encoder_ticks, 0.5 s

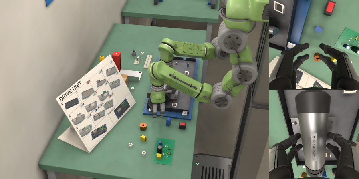R joints -28 -29 53 83 128 137 -24, 367 -45 63, 0 0 -100, -100 0 0, 73, tips 18 -44 146, 18 45 147, -18 45 147, -18 -44 147. L joints -1 -25 38 103 116 154 47, 378 192 83, 1 -1 -100, -36 93 -1, 27, tips 18 22 146, 18 -21 146, -18 -22 146, -18 22 146. Torso joints 808. Base. Camera 179 1515 1246, 18 -77 -61, -98 -21 -2
1729,1720,2653,2991,3510,3602,1779,73,18,-44,146,18,45,147,-18,45,147,-18,-44,147,2042,1768,2478,3215,3363,3798,2579,27,18,22,146,18,-21,146,-18,-22,146,-18,22,146,808,0,0,2048

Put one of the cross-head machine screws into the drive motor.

1729,1700,2704,2988,3472,3655,1741,74,18,-45,146,18,45,147,-18,46,147,-18,-45,147,2042,1767,2478,3214,3362,3799,2578,27,18,22,146,18,-21,146,-18,-22,146,-18,22,146,808,0,0,2048
